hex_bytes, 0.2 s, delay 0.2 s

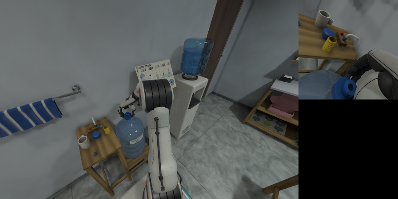R -184 625 614, 0 100 1, -100 0 1, 58, tips 22 28 176, 34 108 178, 9 107 178, -14 61 80, -31 59 72. Base. Camera 698, 0 60 80, 100 0 0

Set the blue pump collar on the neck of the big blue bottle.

802802843800800800AE1800800800800800800800800800800800800800800800800800800
